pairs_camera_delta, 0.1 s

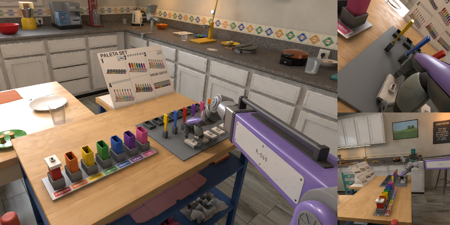R 96 116 1013, -4 89 46, -65 -37 67, 27, tips 15 14 122, 16 78 123, 7 34 81, -8 30 74, -17 31 65. Base. Camera 589, 4 -89 -46

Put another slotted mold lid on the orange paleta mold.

position x=-14 y=-33 z=-25 rotation rx=+0.1 ry=+0.0 rz=+0.1 grip=-15 thumb thumb_x=+2 thumb_y=+23 thumb_z=-5 index index_x=+2 index_y=-22 index_z=-3 middle middle_x=+0 middle_y=-1 middle_z=-4 ring ring_x=+0 ring_y=-1 ring_z=-4 little little_x=+1 little_y=-1 little_z=-4 | base forward=+0 left=+0 turn_left=+0.0
